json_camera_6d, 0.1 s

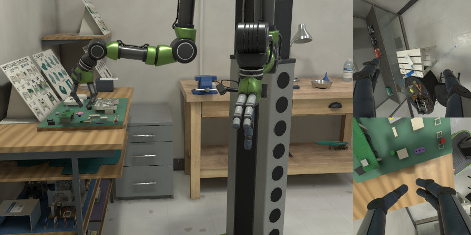R -378 -57 1595, 2 97 24, 99 2 -14, 16, tips 0 -17 146, 12 16 147, -12 16 147. L 164 40 927, -17 93 -34, 26 37 89, 126, tips 0 75 145, 12 -74 147, -12 -74 147. Base. Camera 474, -1 -97 -26
{"right": {"position": [-0.378, -0.057, 1.595], "rotation": [0.145, -0.244, 0.959, 0.989, 0.020, -0.145], "gripper": 0.016, "thumb": [0.000, -0.017, 0.146], "index": [0.012, 0.016, 0.147], "middle": [-0.012, 0.016, 0.147]}, "left": {"position": [0.164, 0.040, 0.927], "rotation": [-0.951, -0.062, 0.302, 0.259, 0.370, 0.892], "gripper": 0.126, "thumb": [0.000, 0.075, 0.145], "index": [0.012, -0.074, 0.147], "middle": [-0.012, -0.074, 0.147]}, "base": [0.000, 0.000, 0.000]}

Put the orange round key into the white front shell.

{"right": {"position": [-0.420, -0.077, 1.670], "rotation": [0.339, -0.250, 0.907, 0.941, 0.074, -0.331], "gripper": 0.016, "thumb": [0.000, -0.017, 0.146], "index": [0.012, 0.016, 0.147], "middle": [-0.012, 0.016, 0.147]}, "left": {"position": [0.164, 0.040, 0.927], "rotation": [-0.951, -0.061, 0.302, 0.259, 0.371, 0.892], "gripper": 0.126, "thumb": [0.000, 0.075, 0.145], "index": [0.012, -0.074, 0.147], "middle": [-0.012, -0.074, 0.147]}, "base": [0.000, 0.000, 0.000]}
